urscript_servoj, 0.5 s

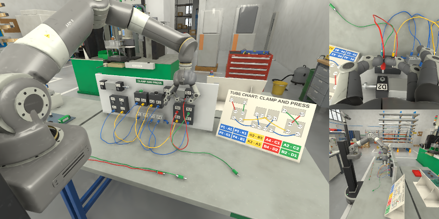R joints -3 56 -54 82 -111 -77 61, 616 -312 1042, 0 -1 -100, 12 99 -1, 2, tips 0 -14 158, 30 95 176, 0 11 160, -30 99 175. Torso joints 875. Base. Camera -166 -378 1392, 87 19 -45, 21 -98 -2
servoj([-0.0576, 0.9804, -0.9356, 1.4348, -1.9453, -1.3439, 1.0676])
rq_move(251)
set_thumb([0.000, -0.014, 0.158])
set_index([0.030, 0.095, 0.176])
set_middle([0.000, 0.011, 0.160])
set_ring([-0.030, 0.099, 0.175])
set_torso([0.875])
set_base([0.000, 0.000, 0.0000])

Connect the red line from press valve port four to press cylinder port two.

servoj([-0.0308, 1.0226, -0.9115, 1.3517, -1.9307, -1.3666, 1.1178])
rq_move(255)
set_thumb([0.000, -0.001, 0.150])
set_index([0.030, 0.094, 0.176])
set_middle([0.000, -0.010, 0.147])
set_ring([-0.030, 0.098, 0.175])
set_base([0.000, 0.000, 0.0005])
